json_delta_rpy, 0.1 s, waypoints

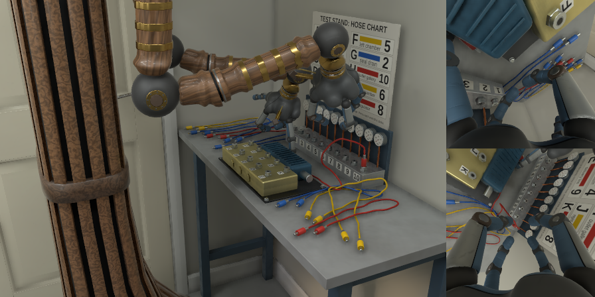R 558 -196 1077, 42 40 -81, 91 -21 36, 52, tips 0 -35 179, 36 0 179, 0 36 179, -36 0 179. L 557 171 916, -4 52 -85, -100 -6 0, 17, tips 0 18 162, 146 0 157, 0 -19 163, -146 0 157. Camera -202 -1204 1485, 35 86 -38, 92 -39 -3

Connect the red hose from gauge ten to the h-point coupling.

{"right": {"position": {"x": -16.6, "y": 1.0, "z": 9.1}, "rotation": {"roll": 2.4, "pitch": -4.5, "yaw": 6.9}, "thumb": {"thumb_x": 0.0, "thumb_y": 0.1, "thumb_z": 0.2}, "index": {"index_x": -0.5, "index_y": 0.0, "index_z": 0.1}, "middle": {"middle_x": 0.0, "middle_y": -0.8, "middle_z": 0.3}, "ring": {"ring_x": 0.2, "ring_y": 0.0, "ring_z": 0.6}}, "left": {"position": {"x": -0.1, "y": 0.1, "z": -0.2}, "rotation": {"roll": 0.3, "pitch": 0.2, "yaw": -0.2}, "thumb": {"thumb_x": 0.0, "thumb_y": 0.1, "thumb_z": 0.0}, "index": {"index_x": -4.5, "index_y": 1.0, "index_z": 4.0}, "middle": {"middle_x": 0.0, "middle_y": -0.1, "middle_z": 0.0}}}
